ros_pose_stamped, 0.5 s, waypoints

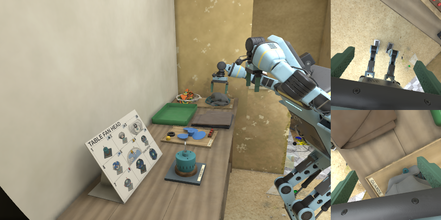R 439 -640 161, 12 15 -98, 81 -59 1, 110. L 428 55 375, 0 0 -100, 0 -100 0, 110. Base. Camera 868 1225 692, 1 -94 -33, -100 1 -6
right_pose: {position: {x: 0.4395, y: -0.6401, z: 0.1613}, orientation: {x: -0.886, y: -0.453, z: -0.087, w: 0.041}}
right_gripper: {position: 0.1100}
left_pose: {position: {x: 0.4283, y: 0.0546, z: 0.3752}, orientation: {x: 1.000, y: 0.000, z: 0.001, w: 0.000}}
left_gripper: {position: 0.1100}
base: {forward: 0.0000, left: 0.0000, turn_left: 0.000}

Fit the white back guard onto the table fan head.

right_pose: {position: {x: 0.4628, y: -0.6485, z: 0.1587}, orientation: {x: -0.833, y: -0.553, z: -0.026, w: 0.010}}
left_pose: {position: {x: 0.4287, y: 0.0546, z: 0.3750}, orientation: {x: 1.000, y: 0.000, z: 0.001, w: 0.001}}
